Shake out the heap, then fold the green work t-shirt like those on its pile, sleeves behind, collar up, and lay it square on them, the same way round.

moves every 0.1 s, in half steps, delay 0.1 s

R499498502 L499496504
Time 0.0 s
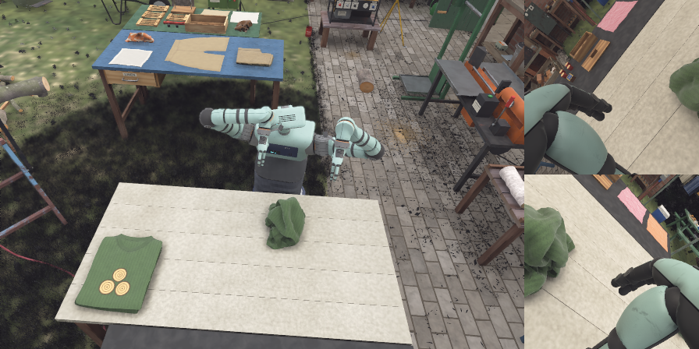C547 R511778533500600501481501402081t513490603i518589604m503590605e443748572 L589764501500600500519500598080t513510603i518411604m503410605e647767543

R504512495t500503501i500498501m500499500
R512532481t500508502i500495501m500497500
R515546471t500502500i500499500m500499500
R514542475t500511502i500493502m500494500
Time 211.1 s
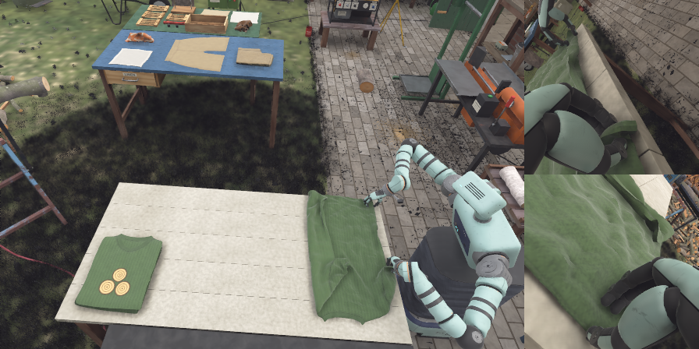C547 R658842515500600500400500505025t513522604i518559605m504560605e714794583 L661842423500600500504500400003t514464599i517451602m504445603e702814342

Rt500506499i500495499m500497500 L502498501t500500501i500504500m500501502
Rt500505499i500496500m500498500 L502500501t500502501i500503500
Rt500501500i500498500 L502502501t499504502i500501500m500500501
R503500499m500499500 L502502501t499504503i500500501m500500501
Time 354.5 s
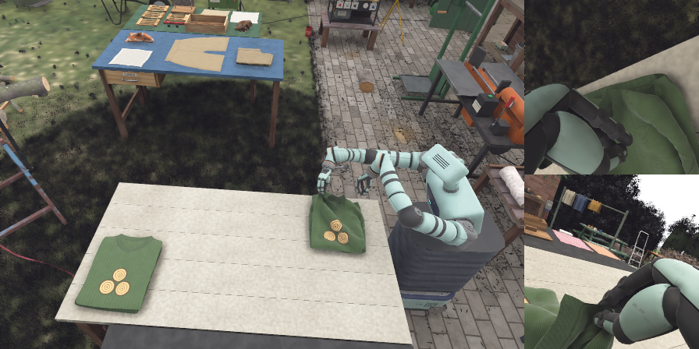C547 R585806507498581441431456442000t515536603i518548606m505545605e661810578 L635806505498581442555452431000t510465600i519464603m504460604e662767443

R504496478 L501498479t505481490i500512493m500509495 B500490500
R503496482 L501496481t504488494i502505497m500507496 B500492500
R503496486 L502496484t503496498i503499501m500505498 B500493500
R502496488 L502498488t502503501i504494503m499502499 B500495500
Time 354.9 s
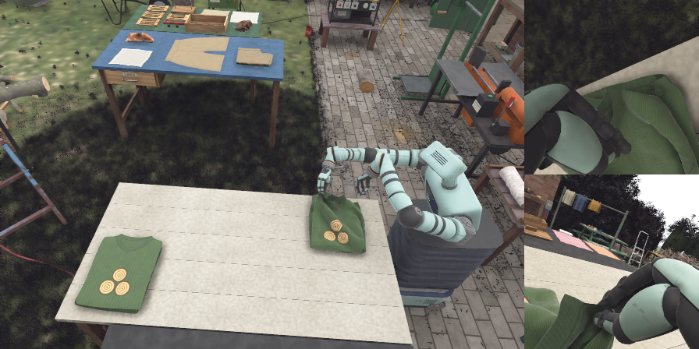C547 R585806507498581441431456442000t515536603i518548606m505545605e660809579 L635806505498581442555452432000t509462599i516469601m504458605e662767443

L502496494t501509502i504491504m499500500 B500497500
R503498497 L501496496
hold
Lt501497499i499502499m501502499
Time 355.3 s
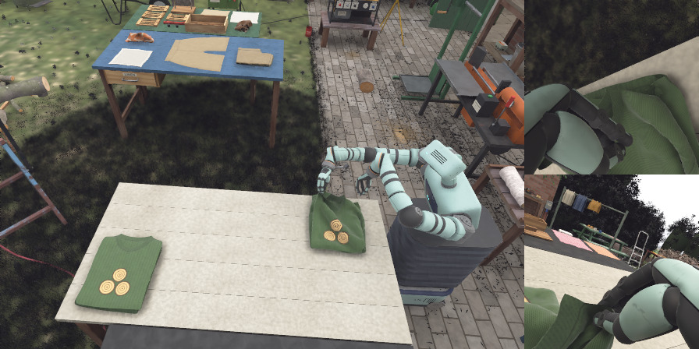C547 R585806507498581441431456442000t515536603i518548606m505545605e660809580 L635806505498581442555452432000t509468601i520461604m502459605e662767443

Lt504480492i498513494m501507496
R504496500 Lt506468483i496521487m502512492
Lt501507503i502493502m500498501
Lt502506504
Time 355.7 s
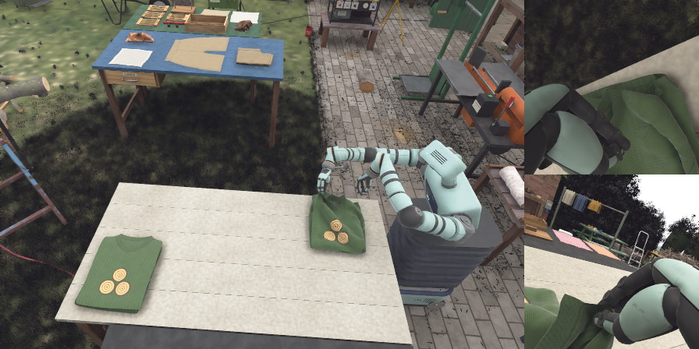C547 R585806507498581441431456442000t515536603i518548606m505545605e660809580 L635806505498581442555452432000t508464599i516466602m502460604e662767443

Lt502506503
Lt502503502
Lt501499501
Lt501500501i500495501m501495500
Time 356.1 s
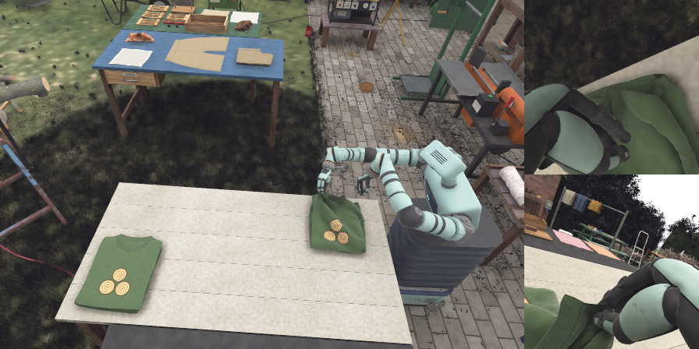C547 R586806507498581441431456442000t515536603i518548606m505545605e660809580 L635806505498581442555452432000t510469603i520457605m503458605e662767443

L502500501504498501500i499495501
L500502500508496501500t501502501i499494500m500493500
L497504501510494502500
L497508503512492502500t501503501i499497500m500496500
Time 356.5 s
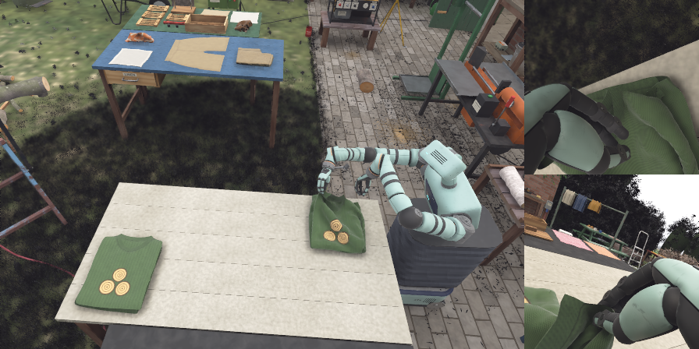C547 R586806507498581441431456442000t515536603i518548606m505545605e660809580 L634807505499583445557455431005t511470604i519452606m503452605e662768442

L497510503516490504500t501503501i499496500m500496500
L497510503518490504500t501503500
L497512503518488504500t501505500i500495500m500495500
L497514503520488503500t501502500i500499500m500499500
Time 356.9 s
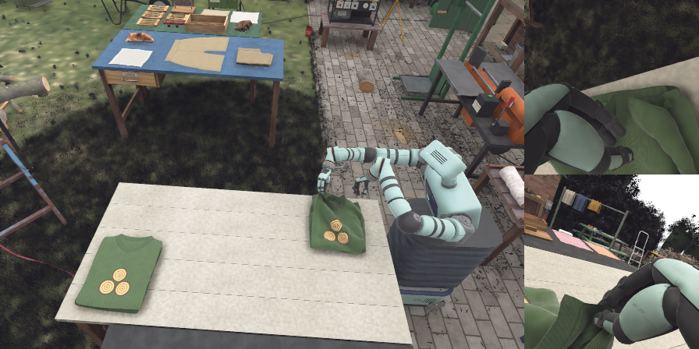C547 R586806507498581441431456442000t515536603i518548606m505545605e660809580 L633810507500589455563465431012t512473605i518448606m503448605e661771439

L497514503522488504500t500506500i500494500m500494500
L494514504522488504500t500502500i500498500m500498500
L494514504520488503500t500507500i500493500m500493500
L497514503519488505500t500502500i500499500m500499500
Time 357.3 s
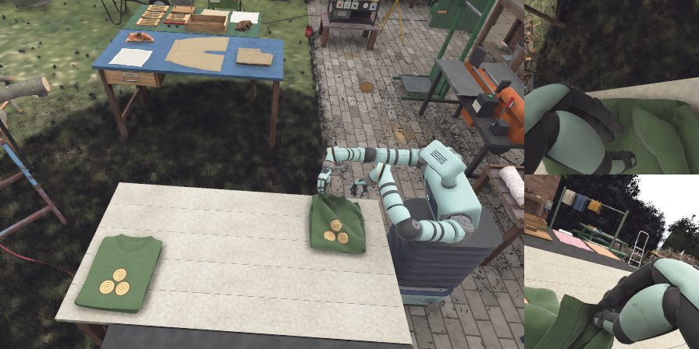C547 R586806507498581441431456442000t515536603i518548606m505545605e660809580 L632814508501595470570478433021t513477604i518444606m503444605e661776434

L497512503519488505500t500507500i500494500m500494500
L497512503518488503500t500502500i500499500m500499500
L497512503516490502500t500507500i500493500m500493500
L497508503514492503500t500501500i500499500m500499500
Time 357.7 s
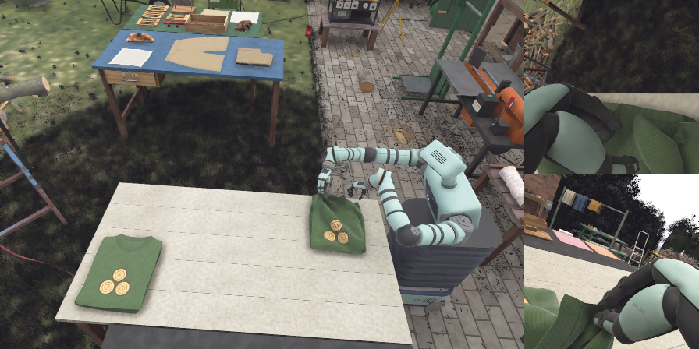C547 R586806507498581441431456442000t515536603i518548606m505545605e660809580 L631817509501598482576488436030t512482605i518440606m503439605e660780429

L499506502510494502500t500506500i500494500m500494500
L501504503508494501500t500505500i500495500m500495500
L502502501
hold
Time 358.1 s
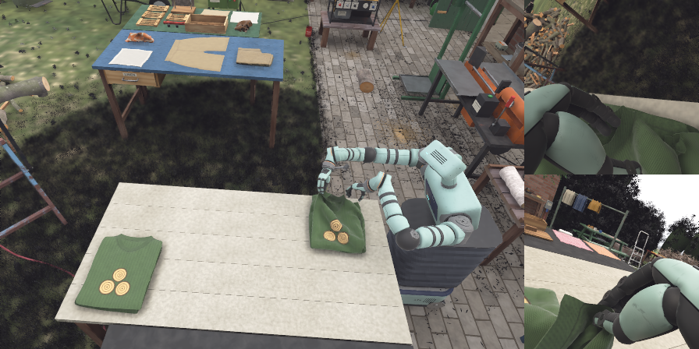C547 R586806507498581441431456442000t515536603i518548606m505545605e660809580 L630820510500600491580495440041t512487605i518434606m503433605e660783427

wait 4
L502496501
L501496503
hold
hold
